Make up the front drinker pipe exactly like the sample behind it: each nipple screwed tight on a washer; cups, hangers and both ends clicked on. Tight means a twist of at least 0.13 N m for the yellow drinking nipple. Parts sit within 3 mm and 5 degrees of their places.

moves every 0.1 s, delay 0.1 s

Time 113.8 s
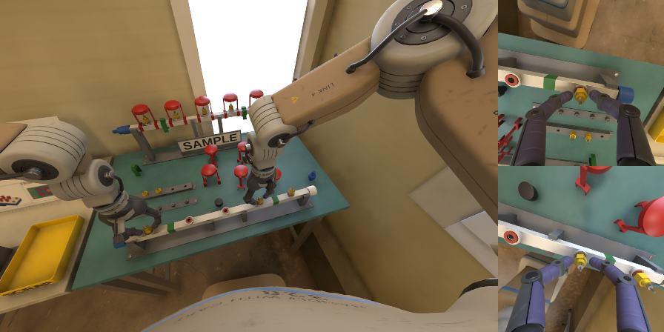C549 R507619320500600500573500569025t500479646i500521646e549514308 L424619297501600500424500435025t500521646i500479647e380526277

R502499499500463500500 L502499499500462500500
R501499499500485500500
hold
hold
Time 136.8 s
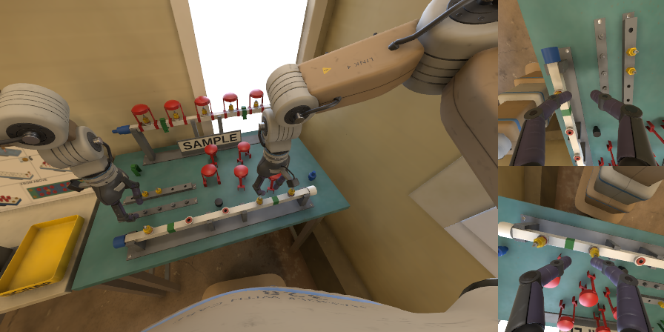C549 R516608322500600500421500439029t500477645i500523646e562510309 L415611310500600499467501594029t500523646i500478646e381520276

R514500502500447500500 L487504519500448501500
R514500503500446500500 L487505519500447500500
R514500503500446500500 L488506519501447500500e507510508
R514499502500446500500 L488507518501448501500e510505509
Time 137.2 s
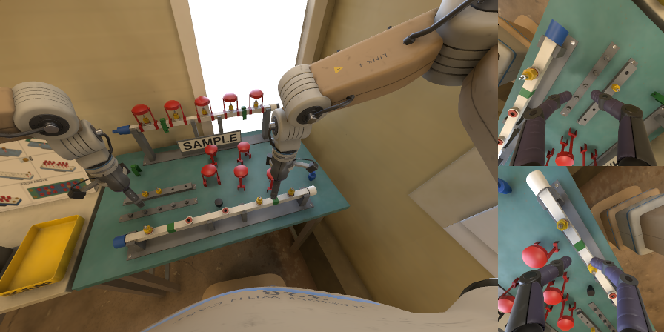C549 R521608323500600500485500401029t500477645i500523646e565507308 L409614319501600498411501546029t500523646i500478646e382524278

R515499502500446500500e510500500 L488507519501447501500e510507510
R515499503500446500500e512504502 L488507519501447501500e510512510
R514500503500446500500e513507503 L488508518500447500500e510515510
R514500503500446500500e511506502 L488508518500448500500
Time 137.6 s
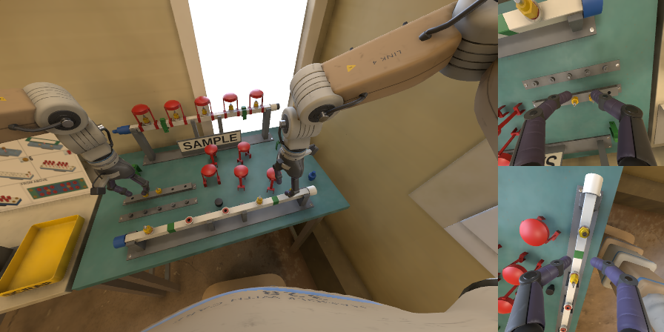C549 R527608325500600500559500419029t500477645i500523646e570507308 L404618327500600499404500472029t500523646i500478646e386528282

R514500502500446500500e512504501 L489507518501449501500
R514500502500446500500e511503500 L489507516501452501500e515510512
R513501502500448500500e510507502 L490507514501457501500
R511509502500457500500e508512504 L492509511501466501500
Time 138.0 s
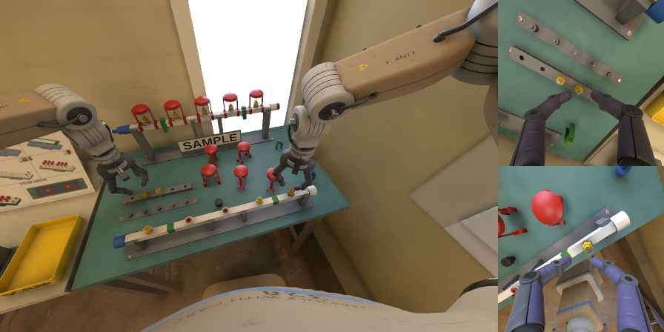C549 R531609326500600500596500474029t500477645i500523646e574508307 L400621334501600499440500420029t500523646i500478646e390532285

R509517501500467500500e506519507 L495513507501476500500
R505520500500481500500 L498514503501487500500
R502517499 L500510500
R501512498 L500507498
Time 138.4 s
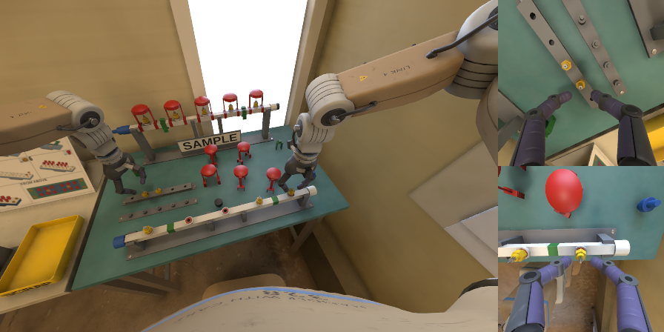C549 R535616327500600500597500522029t500477645i500523646e577516310 L397627338501600500474500403029t500523646i500478646e394538287

R500505498 L500502498
L501500498500500500500
hold
R501499499
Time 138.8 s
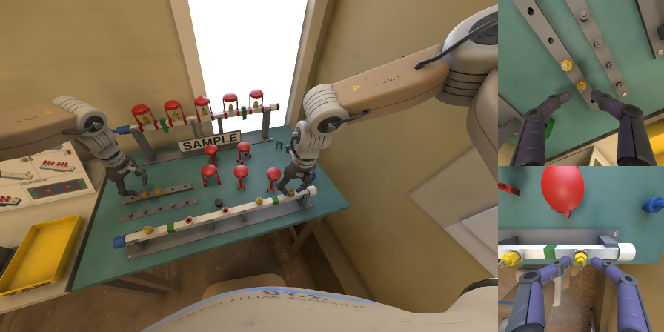C549 R535618326500600500597500522029t500477645i500523646e577517310 L397629338501600500474500403029t500523646i500478646e394539288

hold
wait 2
L501498497
L500498496
hold
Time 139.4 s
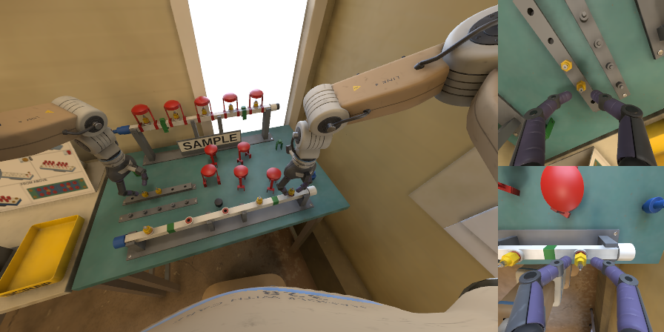C549 R535619326500600500598500522029t500477645i500523646e577517310 L397629338501600500474500403029t500523646i500478646e394539287

hold
hold
L501507498
L501515498
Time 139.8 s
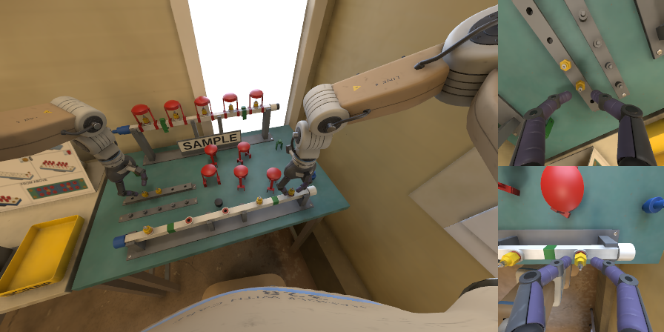C549 R535618326500600500598500522029t500477645i500523646e577517310 L397630338501600500474500403029t500523646i500478646e394539287

L501519497
L500518497
L500512497
L501506498
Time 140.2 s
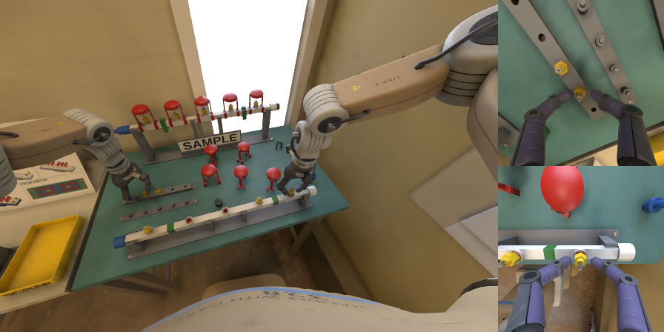C549 R535618326500600500598500522029t500477645i500523646e577517310 L397637337501600500474500404029t500523646i500478646e396544288

L501501498
hold
hold
hold
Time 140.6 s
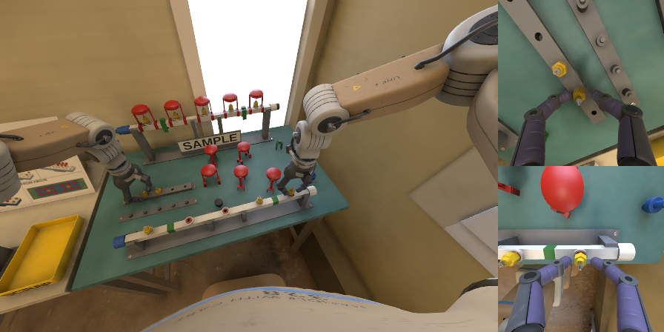C549 R535618326500600500598500522029t500477645i500523646e577517310 L397638338501600500474500404029t500523646i500478646e396545288

L501498499t500496500i500504500
L502498499
Lt500496500i500504500
Lt500496500i500504500
Lt500496500i500504500
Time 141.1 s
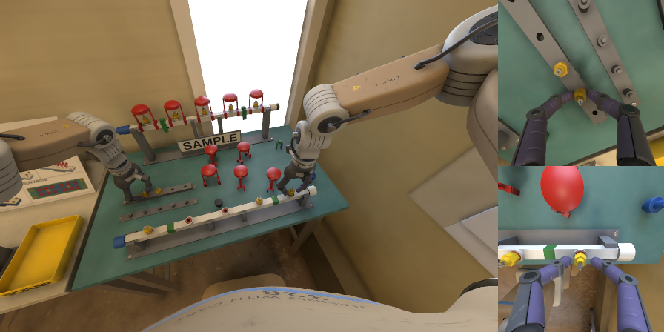C549 R535618326500600500598500522029t500477645i500523646e577517310 L397638338501600500474500404021t500519646i500482646e396545288

Lt500496500i500504500
Lt500496500i500504500
Lt500498499i500504498
Lt500494497i500511495
L501497498t500489495i500518492
